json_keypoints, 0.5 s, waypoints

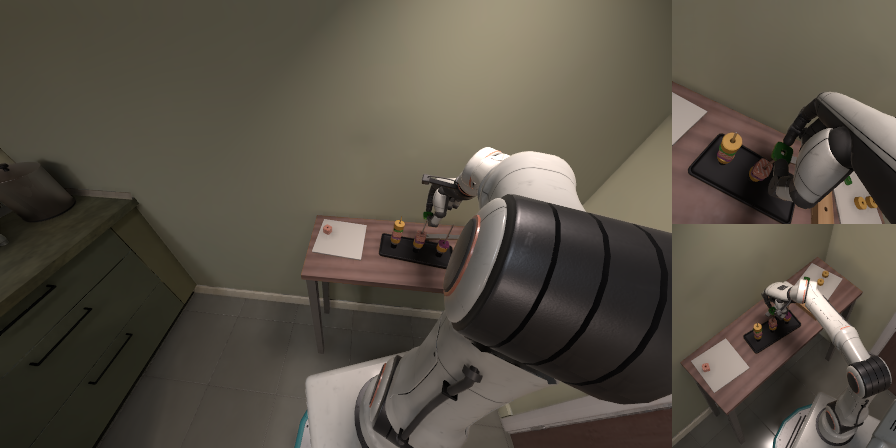R 509 -287 181, 4 8 -100, 91 -43 0, 14, tips 24 43 155, 25 92 156, 9 64 89, -14 62 79, -31 59 72. Base. Camera 22 138 683, 71 -15 -69, -21 -98 0
{"arm": {"points": [504.3, -297.1, 300.4, 493.6, -280.0, 180.9, 524.0, -294.3, 180.9], "thumb": [24.1, 43.0, 154.8], "index": [24.7, 91.5, 156.2], "middle": [9.3, 64.4, 88.9], "ring": [-14.0, 61.5, 79.4], "little": [-31.0, 59.1, 72.0]}, "base": [0.0, 0.0, 0.000]}

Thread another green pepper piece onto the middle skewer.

{"arm": {"points": [507.2, -299.2, 286.6, 497.7, -282.2, 167.7, 515.6, -291.0, 166.7], "thumb": [24.4, 47.6, 153.2], "index": [25.1, 87.6, 154.7], "middle": [9.3, 64.5, 88.8], "ring": [-14.3, 61.2, 79.5], "little": [-30.4, 58.9, 72.6]}}
